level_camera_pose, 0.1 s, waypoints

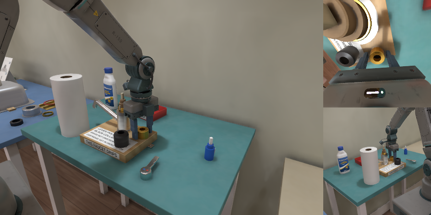R -63 338 593, 0 100 1, 72 0 70, 52. Camera 385, 0 38 92, 100 -1 0
R484584398500600501572500570052

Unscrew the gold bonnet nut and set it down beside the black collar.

R484584398500600501572500570056
